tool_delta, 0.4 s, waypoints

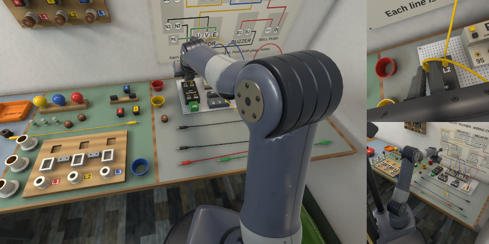R 9 444 600, -11 80 60, 98 0 18, 10. Base. Head 20 52. Camera 545, 0 79 61, 100 0 0

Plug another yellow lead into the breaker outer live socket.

R498504518503505496490 B500500500
